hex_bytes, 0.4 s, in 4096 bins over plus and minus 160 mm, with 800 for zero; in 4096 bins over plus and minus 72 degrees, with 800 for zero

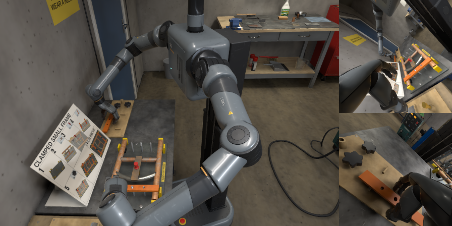R -412 877 1135, -23 97 -4, 97 22 -4, 53, tips 17 12 123, 27 81 125, 6 81 125, -16 81 121. L -194 664 426, -29 94 18, 9 21 -97, 80, tips 17 1 124, 28 -95 125, 6 -95 125, -17 -95 121. Base. Camera 912, -2 60 80, 100 3 0

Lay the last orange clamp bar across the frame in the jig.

80080180680080080097E7FF85C8017FC79480180079A8018027A98018008008008008008002BC800800800800800800800800800800800800800800800
